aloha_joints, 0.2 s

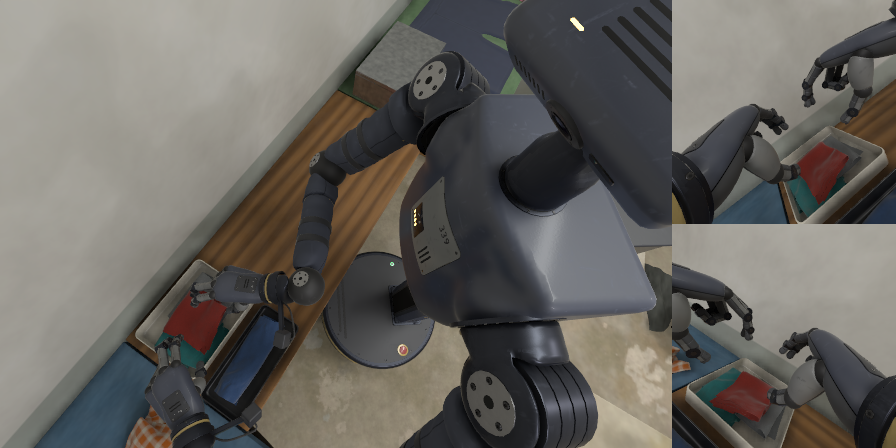R joints 35 8 -75 103 145 88 -88, 520 65 192, 59 14 -79, 79 -26 55, 59, tips 15 10 124, 24 84 125, 6 84 125, -10 40 66, -22 39 59. L joints 18 33 -14 92 92 -55 -51, 564 162 189, 22 -52 -82, -52 65 -56, 59, tips 15 -10 124, 23 -84 125, 7 -84 125, -10 -40 66, -21 -39 59. Torso joints 798. Base. Camera 306 160 876, -8 -37 -92, -100 5 7
[0.323, 0.568, -0.243, 1.611, 1.600, -0.956, -0.890, 0.61, 0.015, -0.010, 0.124, 0.023, -0.084, 0.125, 0.007, -0.084, 0.125, -0.010, -0.040, 0.066, -0.021, -0.039, 0.059, 0.603, 0.135, -1.311, 1.804, 2.526, 1.541, -1.537, 0.62, 0.015, 0.010, 0.124, 0.024, 0.084, 0.125, 0.006, 0.084, 0.125, -0.010, 0.040, 0.066, -0.022, 0.039, 0.059, 0.798, 0.000, 0.000, 0.000]

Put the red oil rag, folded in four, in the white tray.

[0.298, 0.586, -0.225, 1.652, 1.585, -0.934, -0.863, 0.68, 0.015, -0.007, 0.124, 0.023, -0.087, 0.125, 0.007, -0.087, 0.125, -0.010, -0.040, 0.066, -0.021, -0.040, 0.058, 0.598, 0.160, -1.315, 1.855, 2.524, 1.559, -1.561, 0.68, 0.015, 0.006, 0.124, 0.024, 0.087, 0.125, 0.006, 0.088, 0.125, -0.010, 0.040, 0.066, -0.021, 0.040, 0.059, 0.798, 0.000, 0.000, 0.000]
